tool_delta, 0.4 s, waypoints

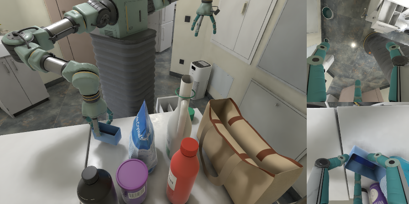R -215 486 455, 0 100 0, 95 0 -32, 52, tips 0 -32 146, 30 17 146, -31 17 146. L 296 231 1020, 0 100 0, -54 0 -84, 142, tips 0 82 147, 71 -41 147, -71 -41 147. Camera 1432, 1 61 79, 100 -2 0

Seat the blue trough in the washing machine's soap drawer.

R502495480500500500485t500509498i486494496m514493496 L500500500500500500500
